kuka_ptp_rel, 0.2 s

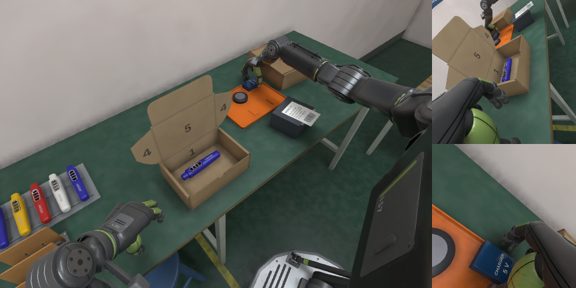R joints 50 46 -23 41 46 -55 -2, 593 -588 778, -3 -1 -100, 94 -35 -2, 60, tips 15 9 124, 24 86 126, 6 84 125, -10 40 66, -21 39 60. L joints 39 30 -13 96 78 -98 -47, 483 178 898, 6 -13 -99, -17 98 -14, 55, tips 15 -12 124, 24 -82 126, 6 -82 125, -10 -41 66, -22 -39 60. Torso joints 358. Base. Camera 235 261 1445, 35 -53 -77, -85 -52 -3

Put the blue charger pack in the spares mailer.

R: PTP_REL {A1 -0.44, A2 -0.20, A3 0.09, A4 -0.31, A5 0.05, A6 0.62, A7 -0.13}
R: GRIP(53.4)
R: SET_thumb({thumb_x 0.1, thumb_y 2.9, thumb_z 0.0})
R: SET_index({index_x 0.0, index_y -3.3, index_z 0.0})
R: SET_middle({middle_x 0.0, middle_y -3.2, middle_z 0.0})
L: GRIP(55.4)
